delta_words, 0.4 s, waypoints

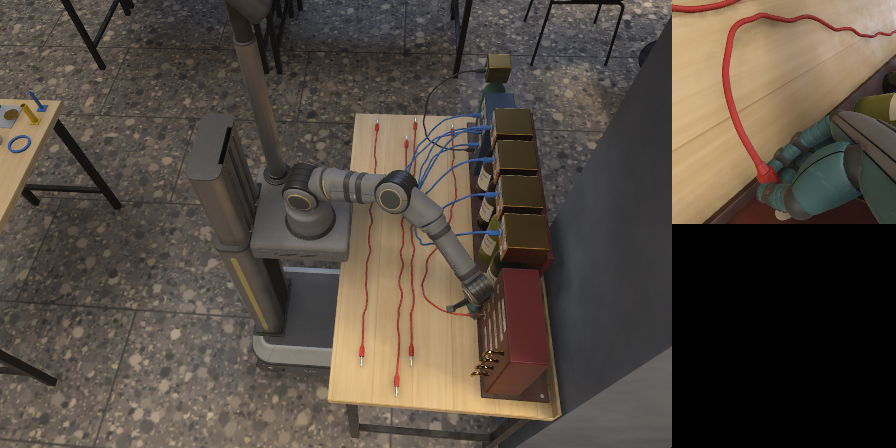R 318 1406 556, 22 88 -41, -1 43 90, 9, tips 14 27 104, 18 49 106, 3 48 105. Base. Camera 1476, -5 85 52, 100 5 0

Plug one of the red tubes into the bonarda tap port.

R left 1 tipaway 0 open 3t500498500i500502500m501502501 B500500500
